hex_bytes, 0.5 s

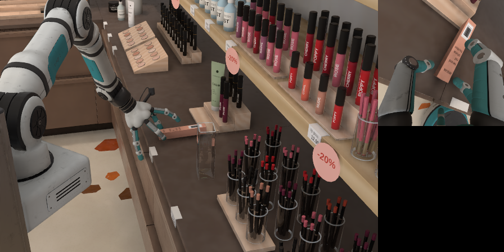R -98 855 1495, 62 77 14, -5 21 -98, 105, tips 0 -36 146, 80 -26 147, 21 29 147, -64 88 136, -104 -34 135. Camera 874, 1 48 88, 100 -1 0

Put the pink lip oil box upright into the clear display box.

8018018018008008005C480082481A8008008007F17E181180080080081380981D
